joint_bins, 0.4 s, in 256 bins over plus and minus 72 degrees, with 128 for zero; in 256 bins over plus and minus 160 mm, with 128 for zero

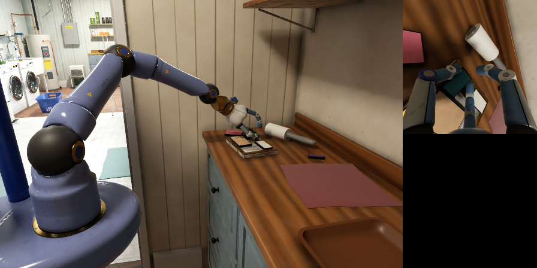R joints -54 57 -50 84 34 12 76, 744 190 50, 76 -12 -64, 16 -92 37, 35, tips 0 -27 146, 19 11 145, -24 13 147. Torso joints 475. Base. Camera 102 -636 409, 41 84 -34, 90 -44 -2

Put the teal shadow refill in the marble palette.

127 128 127 129 128 128 129 35 128 128 128 128 128 128 128 128 128 128 128 128 128
